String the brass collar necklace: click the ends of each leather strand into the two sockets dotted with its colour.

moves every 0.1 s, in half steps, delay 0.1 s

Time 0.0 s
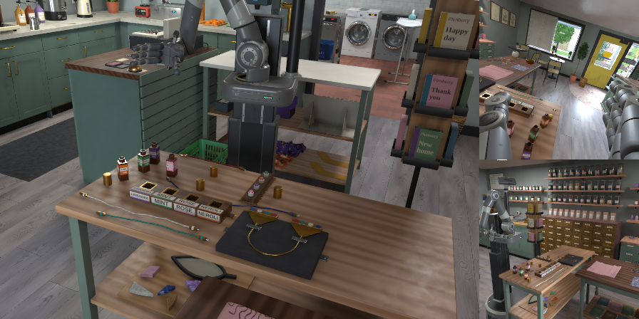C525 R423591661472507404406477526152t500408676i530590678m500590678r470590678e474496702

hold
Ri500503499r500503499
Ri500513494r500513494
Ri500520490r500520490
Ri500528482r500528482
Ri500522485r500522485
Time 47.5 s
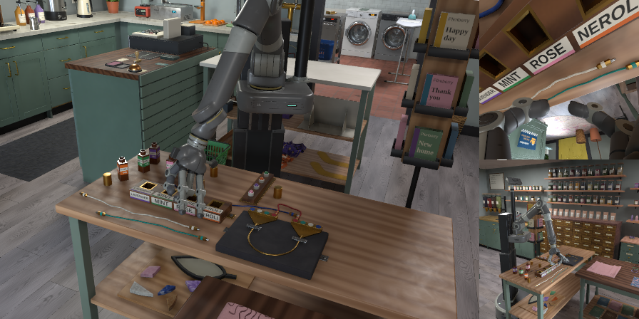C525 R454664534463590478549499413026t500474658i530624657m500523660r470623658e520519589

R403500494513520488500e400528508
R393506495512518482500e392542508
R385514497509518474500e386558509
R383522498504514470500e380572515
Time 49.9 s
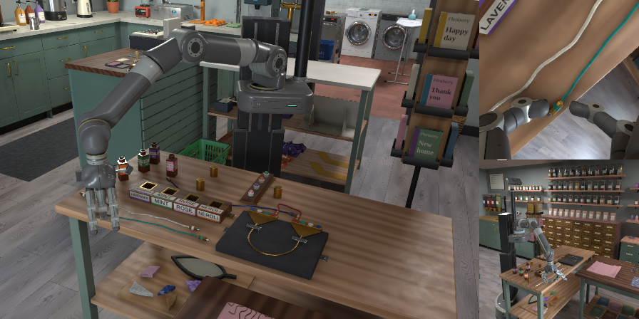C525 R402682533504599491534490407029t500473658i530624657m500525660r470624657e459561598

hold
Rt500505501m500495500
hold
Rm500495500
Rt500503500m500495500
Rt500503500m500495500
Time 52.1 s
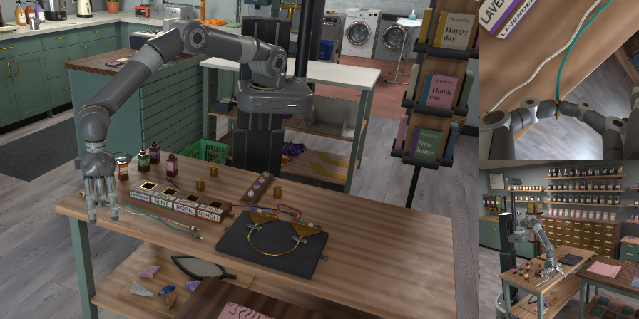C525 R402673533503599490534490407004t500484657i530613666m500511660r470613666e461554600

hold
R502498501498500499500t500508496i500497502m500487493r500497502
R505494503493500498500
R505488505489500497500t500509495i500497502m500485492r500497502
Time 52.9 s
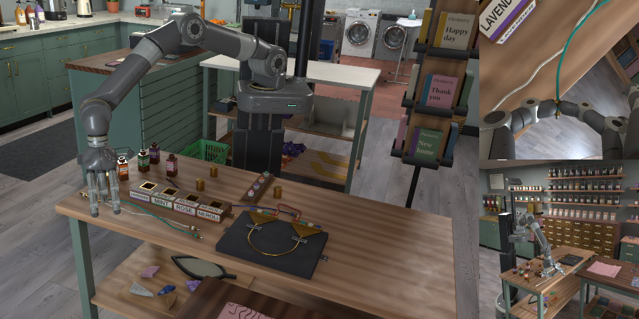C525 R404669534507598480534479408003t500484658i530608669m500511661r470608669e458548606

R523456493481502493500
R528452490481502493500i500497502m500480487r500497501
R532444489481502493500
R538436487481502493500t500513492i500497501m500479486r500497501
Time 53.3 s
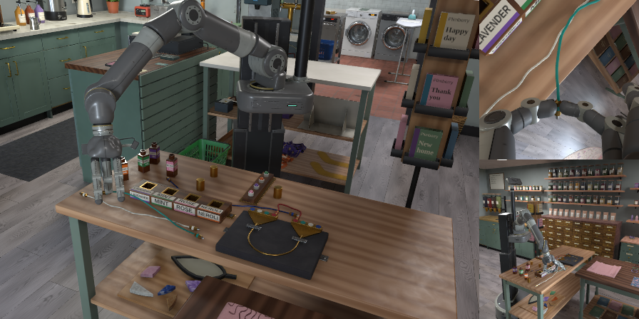C525 R409660532511594467531466411003t500484658i530605671m500511661r470605671e457539614

R542428486483502492500
R546422485484502494500t500514491i500497501m500478485r500498502
R549418482486502494500
R549416482488504495500t500515491i500498502m500476484r500497502
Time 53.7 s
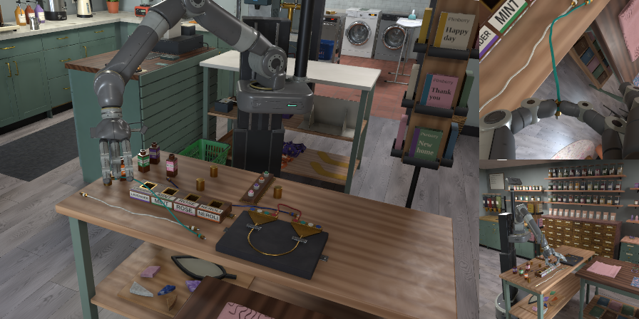C525 R417647529514589457528454416003t500484658i530602672m500511661r470602672e460528623

R551414481493504496500
R553412481t500516490i500497502m500475483r500497501
R554412478498502499500m500475481r500497501
R552412479499504498500
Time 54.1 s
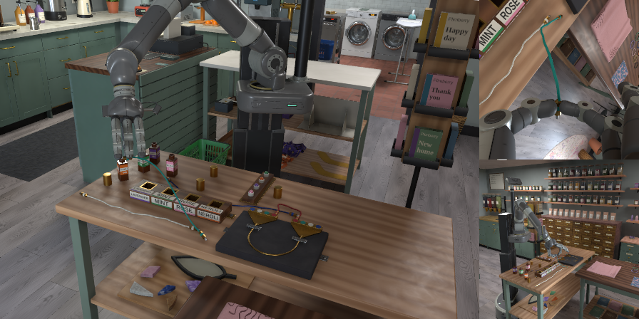C525 R429625524515585449524447419003t500485658i530600674m500511661r470599674e469515628

R551414481t500517489i500498501m500473480r500498501
R553414481500502500500
R555418482500502500500i500497501r500498501
R558422486
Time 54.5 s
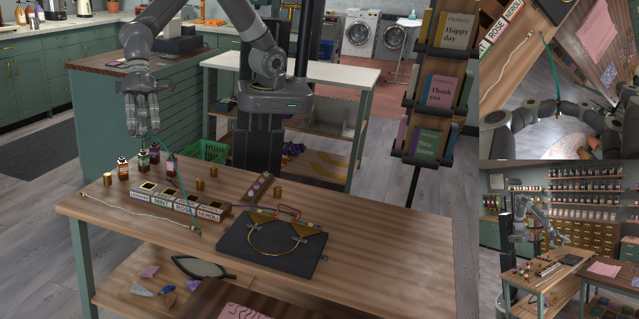C525 R441606520513585448522447418003t500485658i530598675m500511661r470597675e481505630

R561428489
R564436492
R569442495500498500500
R573450500500496500500
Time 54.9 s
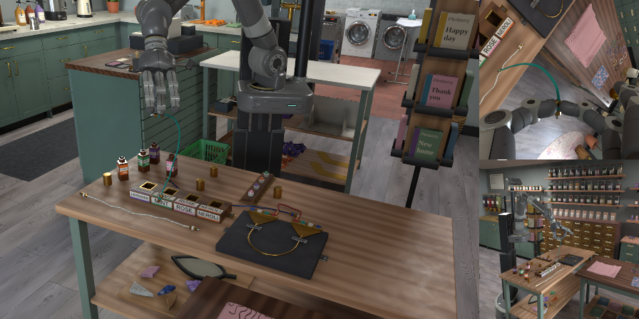C525 R454590517513585448522447418003t500485658i530595676m500511661r470596676e493497633

R578458503499494498500
R581466506499492498500
R584472511502492499500
R590478516502490499500
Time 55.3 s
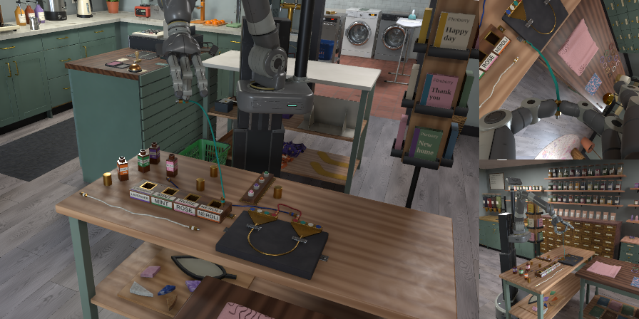C525 R471581518515584449525446419003t500485658i530595676m500511661r470595676e504492638

R595486519500488500500
R596492523500488500500
R598494524501488498500
R600494524501486498500
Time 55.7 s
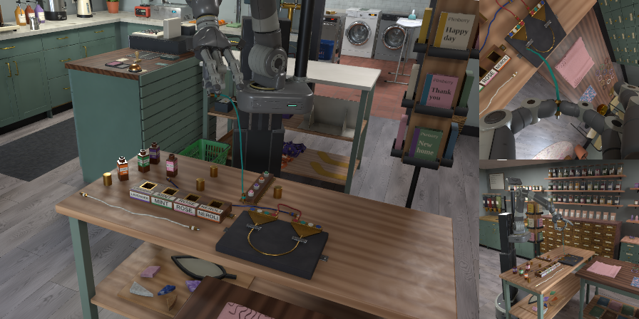C525 R492577522519585450531447421003t500485658i530595676m500511661r470595676e515488644

R600496522500486500500
R600500522500488500500
R599502520502488499500
R599504518502488499500
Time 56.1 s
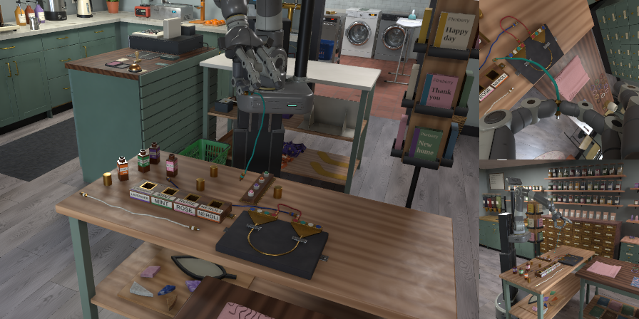C525 R514577528524585452538447425003t500485658i530595676m500511661r470595676e525486650

R598506516499488498500
R599508513499490498500
R598510509500492500500
R599514505500492500500
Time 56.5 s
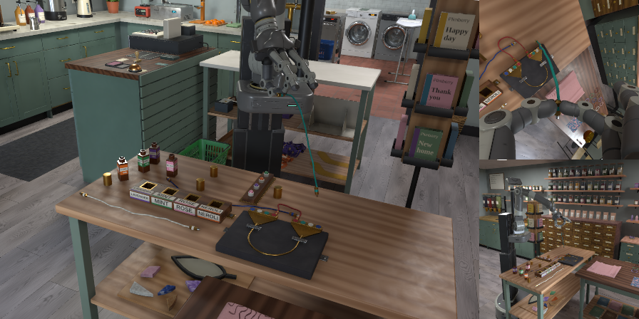C525 R536578531528585454544447428003t500485658i530595676m500511661r470595676e532486655

R598518501499492498500
R598522499501494498500
R597524497500496500500
R596526495500496500500
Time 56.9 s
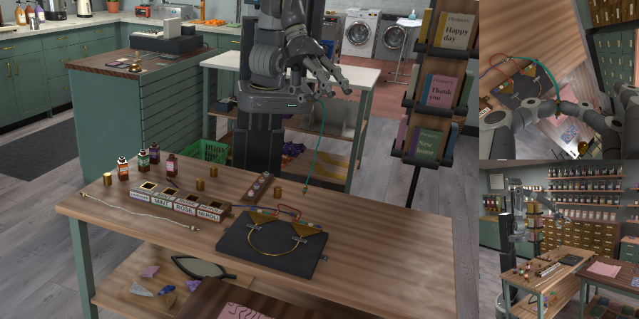C525 R558582532530585456548447430003t500485658i530595676m500511661r470595676e532486654

R592528495500494500500
R585530492
R575534493499496498500
R563538497499494498500e481510449
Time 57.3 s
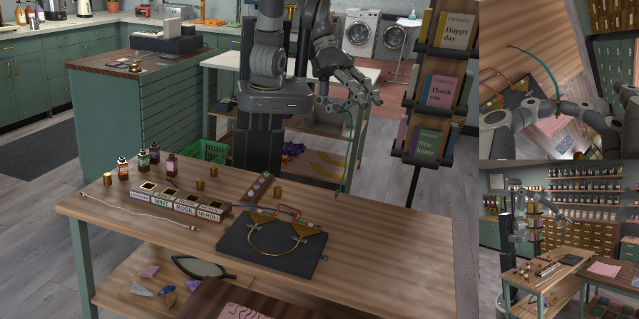C525 R576587531531585458551448431003t500485658i530595676m500511661r470595676e529487645

R548542499498494499500
R532546501498494499500
R518550503500492500500
R504554505500490500500
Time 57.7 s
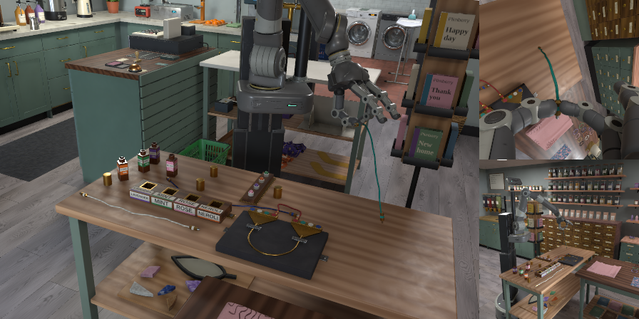C525 R589598531533585458553447434003t500485658i530595676m500511661r470595676e527489635

R486558508500488500500
R472560512499488498500
R458564514499488498500
R446568513500488500500
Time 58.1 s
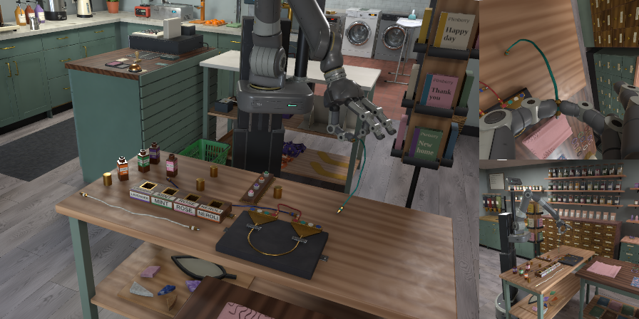C525 R588609532536585461558447438003t500485658i530595676m500511661r470595676e521492627

R453554511500490500500
R477524507
R497504503
hold
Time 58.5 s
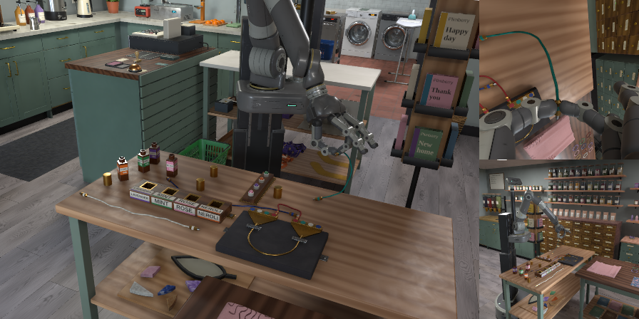C525 R579621535540584464562446443003t500485658i530595676m500511661r470595676e511496621

hold
R467532507501494502500
R438562516500488500500
R424574517501486498500
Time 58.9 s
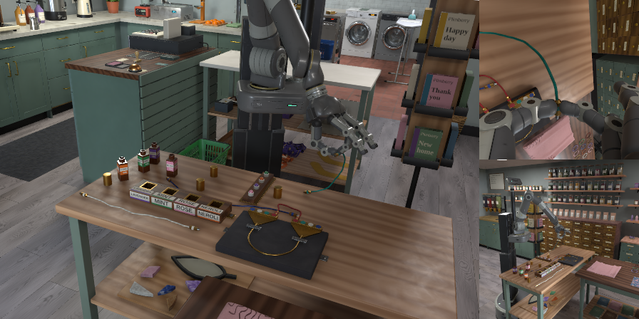C525 R577624536539585465564447444003t500485658i530595676m500511661r470595676e510497620

R424574517502486499500
R428572518500486500500
R430572518500486500500
R428570518501486502500
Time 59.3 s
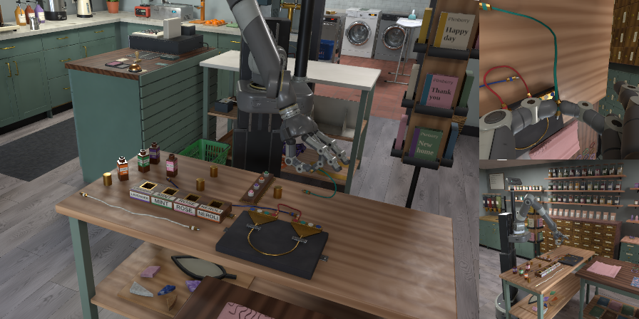C525 R561640539544585469569447452003t500485658i530595676m500511661r470595676e490508614

R432566517501488502500
R442558514500488500500
R446554513500490500500
R449548512501492502500
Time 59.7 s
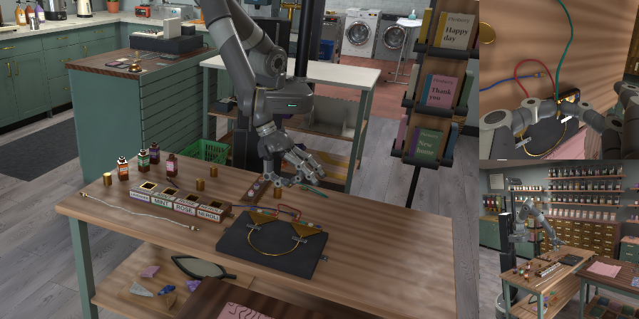C525 R546654543547584474574447459003t500485658i530595676m500511661r470595676e474521612

R458542512501492502500
R467534507500492500500
R471530506500494500500
R477524507
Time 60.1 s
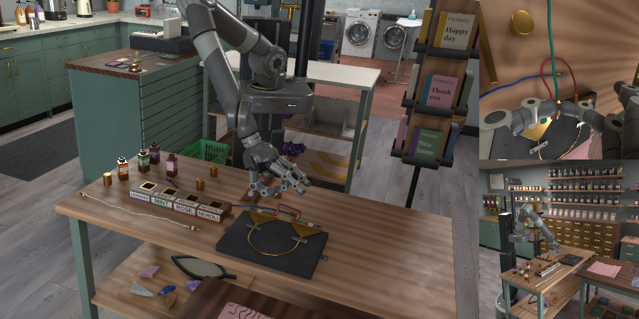C525 R537664545548584477577446464003t500485658i530595676m500511661r470595676e465530613

R484518502501498502500
R491518496
R495524491
R502528487
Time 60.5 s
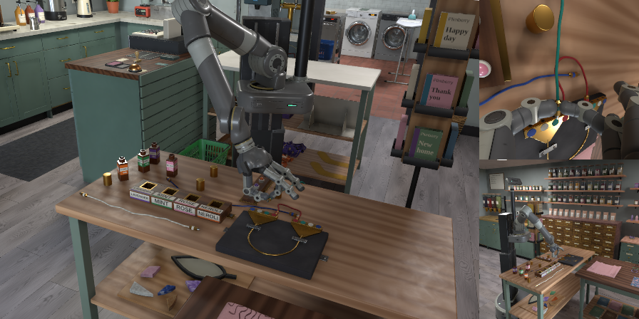C525 R533669546548585478578447466003t500485658i530595676m500511661r470595676e462534612

R506528484
R506522486
R504514493
hold
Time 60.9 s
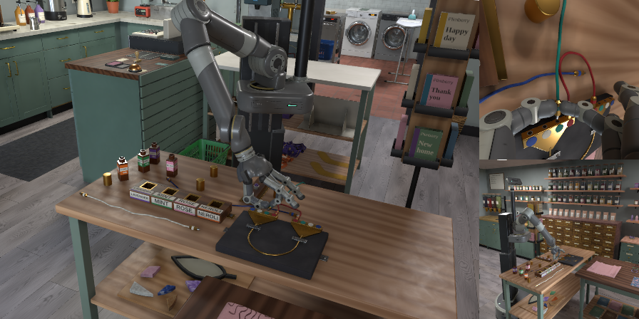C525 R534675543548585478578447466003t500485658i530595676m500511661r470595676e462539607

R499500498
hold
R500500500
R501500502500498500500
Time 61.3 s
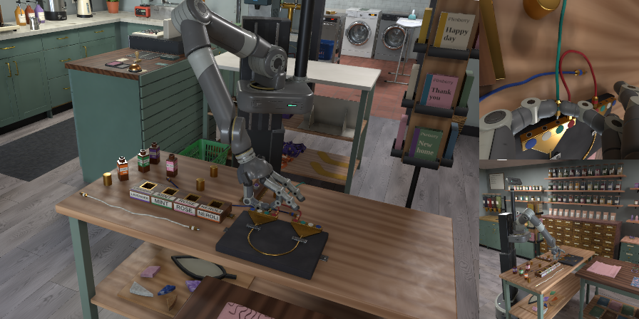C525 R534675542548585478578447466003t500485658i530595676m500511661r470595676e462540607

R500500500
R498498494
R497498490
R497498490
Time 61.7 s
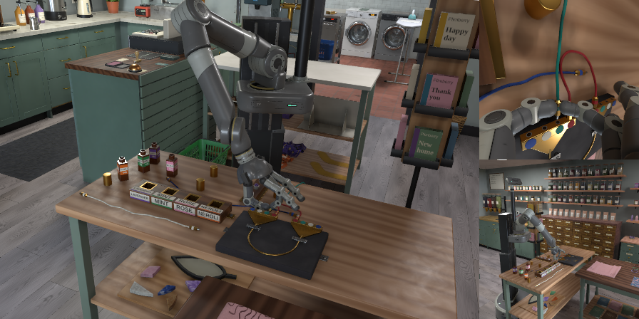C525 R534675542548585479578447466003t500485658i530595676m500511661r470595676e462540607

R497500490
R497500490
R497500490
R495500491
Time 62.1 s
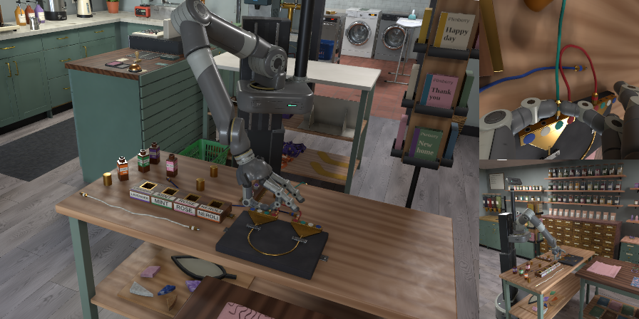C525 R533675540548585479578447466003t500485658i530595676m500511661r470595676e462541606

R495500489
R494500487
R494500487
R494500487
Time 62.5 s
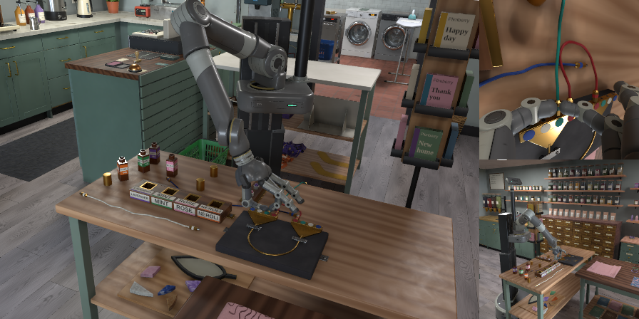C525 R532675538548585479578447466002t500485659i530595676m500510661r470595676e462541606

R494500485
R493498481
R492498477
hold
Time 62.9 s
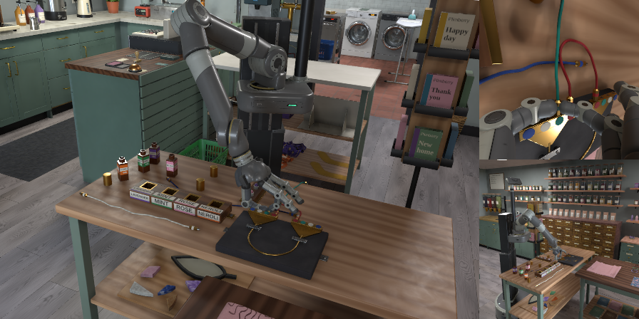C525 R532675538549585480578447466002t500485658i530595676m500510661r470595676e462542605

R491498484
hold
hold
R496498495
R501498502
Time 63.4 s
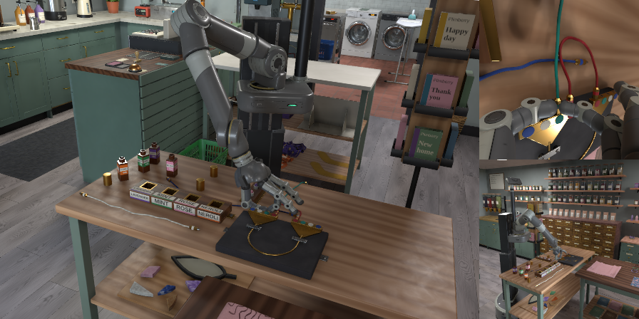C525 R532675537549585479578447466002t500485658i530595676m500510661r470595676e462542605

hold
R498498501
R498498499
hold
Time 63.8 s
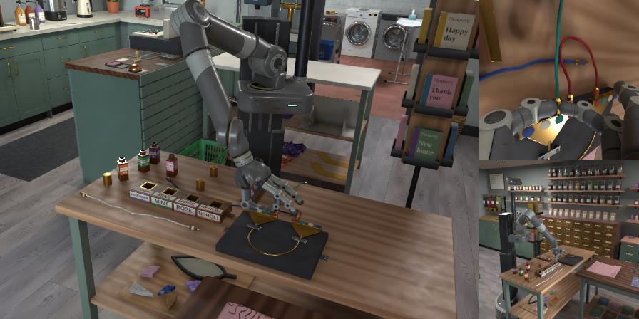C525 R532675537548585479578447466002t500485658i530595676m500510661r470595676e462542605

hold
Rt500509495m500485491
Rt500501500m500499500
Rt500498500m500501500
Rt500497500m500503500
Rt500496499m500504499
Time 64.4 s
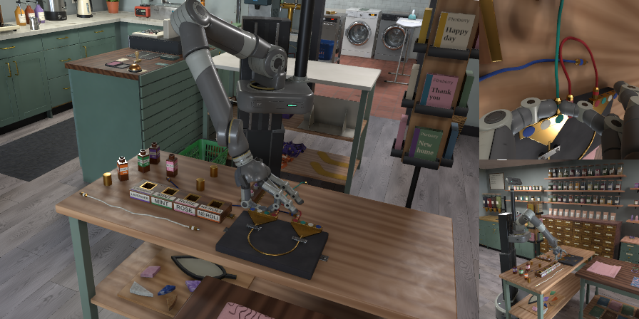C525 R532675537548585479578447466003t500484659i530595676m500510661r470595676e462542606

Rt500493500i500508496m500509499r500508496
Rt500493500i500519490m500507499r500518490
R500500500t500494500i500520488r500520488
Rt500496500i500516489m500501500r500518488
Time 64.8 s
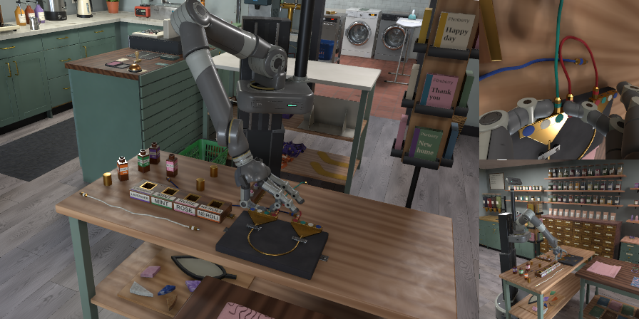C525 R532675537548585479578447466015t500479658i530603673m500518660r470602673e462542606

Rt500497499i500511491r500513490
R498496501i500512490r500509493
R495490504t500499500
R491484507t500495500i500505496m500504500r500503497
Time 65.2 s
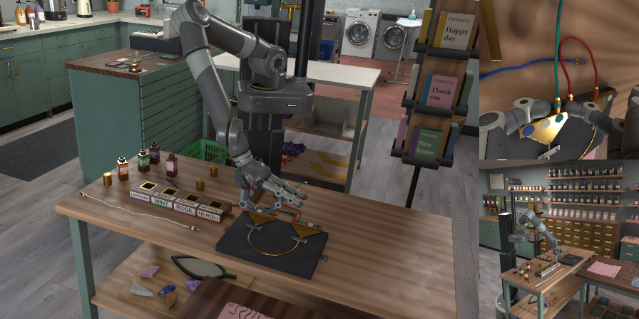C525 R532675537548585479578447466020t500475657i530618663m500519660r470621660e462541606

R490476509502500499500i500502498
R497468520505500503500t500497501i500501499r500501499
R509464539506500507500t500502501
R527468559512502511500t500504501
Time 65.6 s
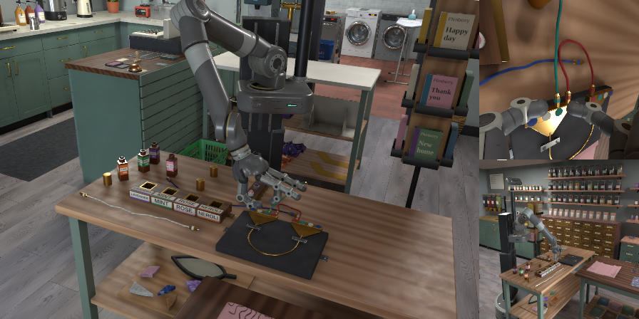C525 R530670540548586480578448465027t500471657i530624658m500522660r470624657e462537609

R542478575517502516500t500504500
R555488582520502519500
R555494584520502519500
R555498584519504517500
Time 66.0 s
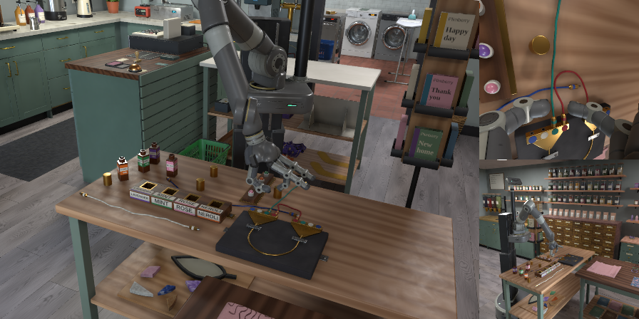C525 R538665555538592489583461459024t500475658i530624657m500523660r470625657e479519608

R552502581521504517500
R548512574521504517500
R542526561519502515500
R529532544516502512500
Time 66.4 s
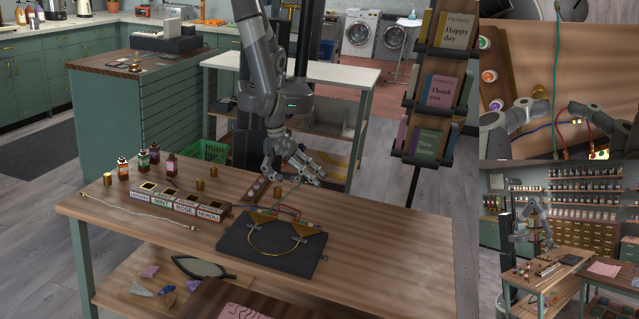C525 R549666573525597502585479452024t500475658i530624657m500523660r470625657e503510603

R516528527511500509500
R508518512505500505500
hold
R500500500
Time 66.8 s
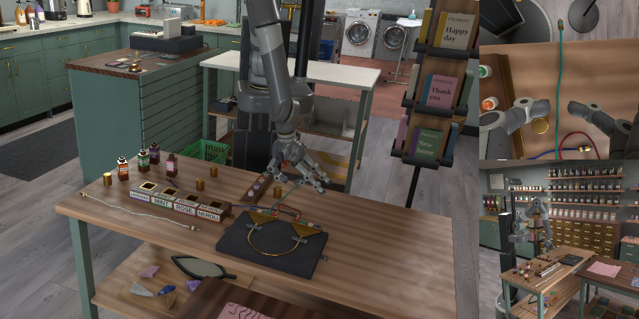C525 R553672580518598510586489449024t500475658i530624657m500523660r470625657e514512597

hold
R500500500
R500506500
R500516500
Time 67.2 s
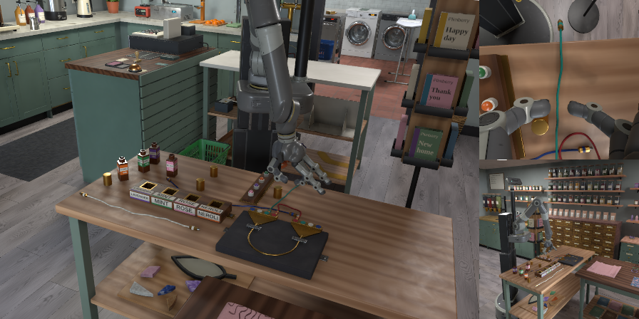C525 R553672580518598510586489449024t500475658i530624657m500523660r470625657e514512597

R502524499
R502530499501500502500
R500528500
R501524502
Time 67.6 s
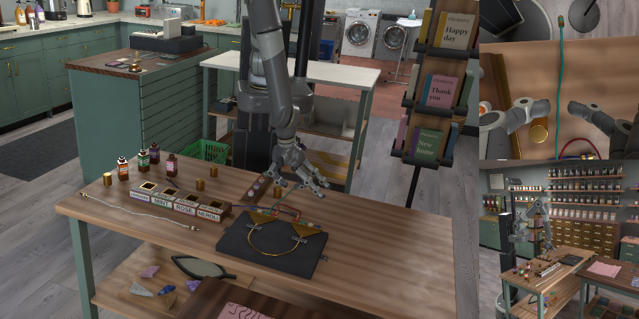C525 R553677580518598510586489449024t500475658i530624657m500523660r470625657e516515593

R506516498500502500500
R518508497500506500500
R531502491498510501500
R542500488497516503500
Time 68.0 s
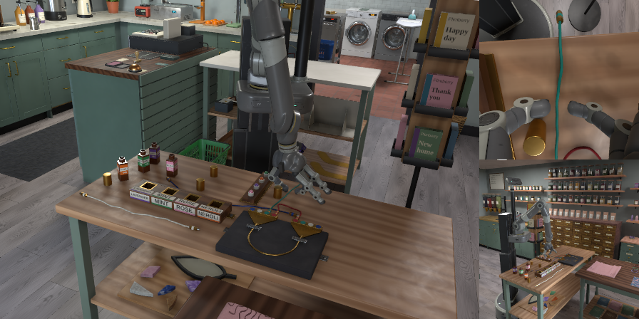C525 R555681580518598510585490448024t500475658i530624657m500523660r470625657e518518589

R550500486497518503500
R552500485496518501500
R550500486496520501500
R548502484497520503500
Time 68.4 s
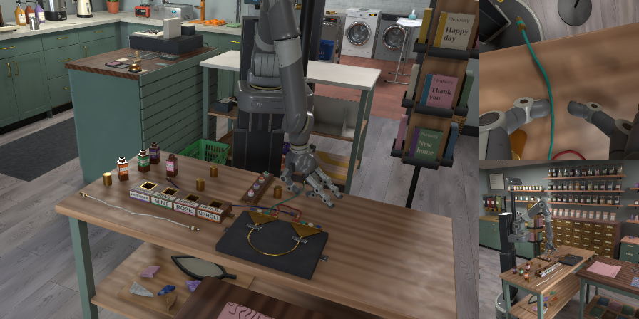C525 R565681577517598505577490437024t500475658i530624657m500523660r470625657e530518589

R548502480497520503500
R548502478497522505500
R547500476495522505500
R545500477495522505500
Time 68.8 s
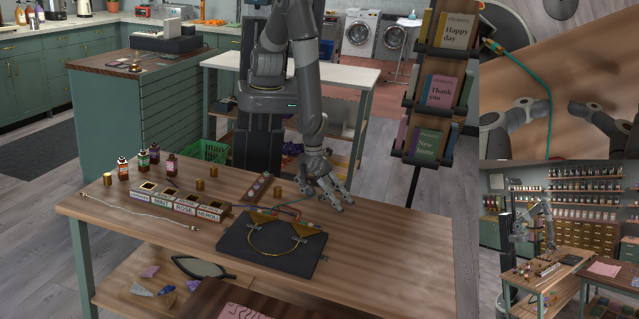C525 R576681572515599501566490426024t500475658i530624657m500523660r470625657e543518590

R545502477495522505500
R547502476495522505500
R548502472495522505500
R544500471495522505500
